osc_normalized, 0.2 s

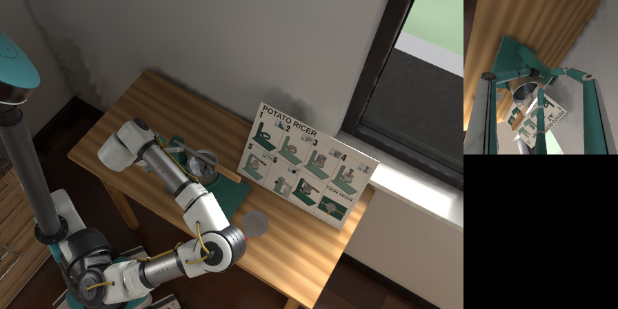R 445 49 247, 53 21 -82, 76 30 57, 52, tips 0 -32 199, 28 16 199, -28 16 199. Base. Camera 204 -647 1500, 28 40 -88, 81 -59 -1

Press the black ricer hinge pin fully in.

[0.027, 0.011, 0.003, 0.000, 0.000, 0.000, 0.41, 0.000, 0.000, 0.000, 0.000, 0.000, 0.000, 0.000, 0.000, 0.000, 0.000, 0.000, 0.000]
